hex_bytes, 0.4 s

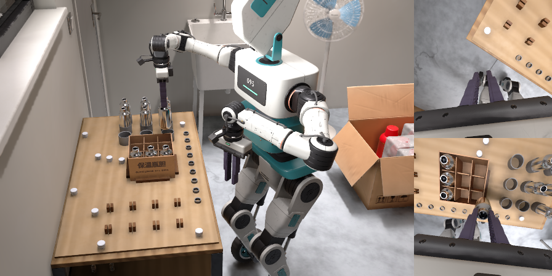R -183 871 1745, 1 100 1, -13 -1 99, 27. L 84 938 1291, 0 100 0, -75 0 67, 20. Base. Camera 1145, 0 51 86, 100 0 0

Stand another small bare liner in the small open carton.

83A42E83D800800800D1F800800800800800800D87800800800
